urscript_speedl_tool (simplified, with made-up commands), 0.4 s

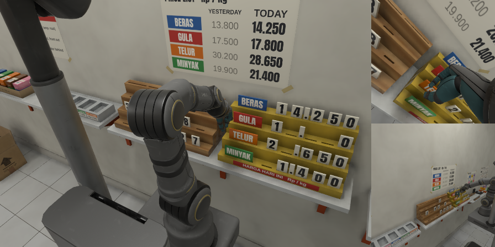R 88 572 773, 3 100 4, 58 -5 82, 6, tips 12 26 105, 13 52 105, 6 37 62. Base. Camera 1585, -5 57 82, 100 9 0

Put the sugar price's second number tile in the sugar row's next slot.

speedl(in_tool([0.210, -0.062, 0.075, -0.02, -0.01, -0.04]), a=5)
rq_move(235)
set_thumb([0.000, 0.000, 0.000])
set_index([0.000, 0.000, 0.000])
set_middle([0.000, 0.000, 0.000])
set_base([0.000, 0.000, 0.000])
